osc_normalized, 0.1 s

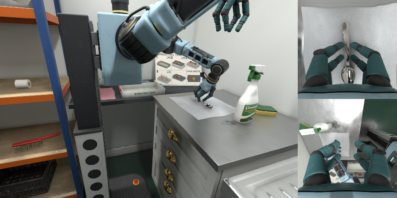R 405 -185 1302, 0 0 -100, -100 -4 0, 33, tips 19 -25 131, 19 25 131, -19 25 131, -19 -25 131. L 514 31 939, -1 45 -89, 100 1 0, 15, tips 19 16 131, 19 -16 131, -19 -16 131, -19 15 131. Base. Camera -34 -646 1254, 29 88 -38, 95 -30 3

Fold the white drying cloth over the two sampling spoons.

[0.000, 0.000, 0.000, 0.000, 0.000, 0.000, 0.40, 0.000, 0.000, 0.000, 0.000, 0.000, 0.000, 0.000, 0.000, 0.000, 0.000, 0.000, 0.000, 0.000, 0.000, 0.000, 0.000, 0.000, 0.000, 0.73, 0.000, 0.000, 0.000, 0.000, 0.000, 0.000, 0.000, 0.000, 0.000, 0.000, 0.000, 0.000, 0.000, 0.000, 0.000]
